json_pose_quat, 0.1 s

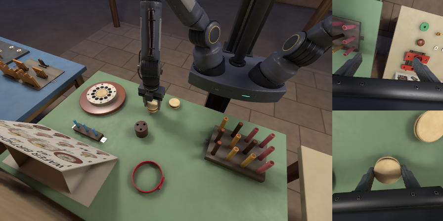R 331 -362 51, 0 0 -100, 0 100 0, 57. L 426 325 305, 0 0 -100, 0 100 0, 110. Base. Camera 813 -168 659, -61 -16 -78, -28 96 3
{"right": {"position": [0.331, -0.362, 0.051], "rotation": [0.000, 0.000, 1.000, -0.001], "gripper": 0.057}, "left": {"position": [0.426, 0.325, 0.305], "rotation": [0.001, 0.000, -1.000, 0.000], "gripper": 0.110}, "base": [0.000, 0.000, 0.000]}

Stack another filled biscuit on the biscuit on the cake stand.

{"right": {"position": [0.331, -0.409, 0.064], "rotation": [0.000, 0.000, 1.000, 0.000], "gripper": 0.055}, "left": {"position": [0.426, 0.324, 0.305], "rotation": [0.000, 0.000, -1.000, 0.000]}}
